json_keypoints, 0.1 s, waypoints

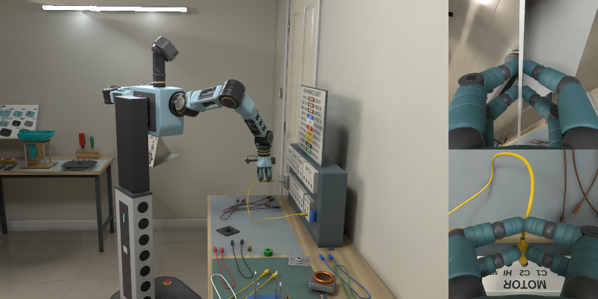R 343 -466 169, 3 -3 -100, 58 82 -1, 0, tips 19 -5 110, 19 7 110, -19 9 109, -19 -10 109. L 248 519 360, -25 0 -97, 97 0 -25, 0, tips 19 4 129, 19 -9 129, -19 -9 130, -19 3 130. Base. Camera -911 -1789 713, 60 78 -21, 79 -61 1
{"right": {"points": [340.3, -462.8, 288.5, 337.6, -474.4, 168.7, 349.1, -458.1, 168.5], "thumb": [18.6, -4.9, 109.7], "index": [18.6, 7.3, 109.8], "middle": [-18.6, 9.1, 108.7], "ring": [-18.6, -10.0, 108.6]}, "left": {"points": [278.2, 519.3, 476.0, 257.6, 518.9, 357.3, 238.2, 519.0, 362.4], "thumb": [18.8, 4.0, 129.0], "index": [18.6, -8.5, 129.1], "middle": [-18.6, -9.3, 129.6], "ring": [-18.6, 2.8, 129.5]}, "base": [0.0, 0.0, 0.000]}

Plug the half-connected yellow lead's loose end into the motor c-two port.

{"right": {"points": [352.9, -468.3, 267.4, 351.7, -479.8, 147.5, 363.1, -463.4, 147.5], "thumb": [18.6, 1.2, 104.8], "index": [18.6, -3.0, 102.3], "middle": [-18.6, 0.9, 102.5], "ring": [-18.6, -1.6, 102.4]}, "left": {"points": [276.6, 518.2, 477.5, 256.4, 517.8, 358.8, 237.0, 517.9, 363.7], "thumb": [18.5, -13.7, 119.5], "index": [18.6, 26.3, 100.2], "middle": [-19.6, 28.4, 96.8], "ring": [-18.6, -29.4, 105.3]}, "base": [-0.1, -0.2, 0.000]}
